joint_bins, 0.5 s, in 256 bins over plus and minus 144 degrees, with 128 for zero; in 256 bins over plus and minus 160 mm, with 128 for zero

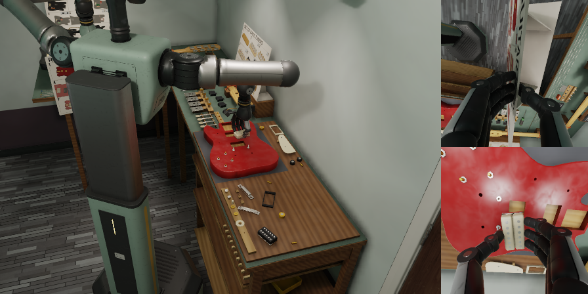R joints 83 67 -106 113 -69 -11 90, 429 -349 129, 2 2 -100, 71 70 3, 33, tips 0 -27 145, 23 24 146, 0 24 147, -23 24 147. L joints 157 63 -147 119 -84 21 -3, 434 414 401, 5 5 -100, 72 69 8, 0, tips 0 9 144, 23 -6 146, 0 -6 146, -23 -6 146. Torso joints 872. Base. Camera -1040 -700 1122, 77 24 -59, 31 -95 2

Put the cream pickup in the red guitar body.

126 114 128 115 130 130 137 37 128 128 128 128 128 128 128 128 128 128 128 128 128 128 128 128 128 128 128 0 128 128 128 128 128 128 128 128 128 128 128 128 128 128 128 128
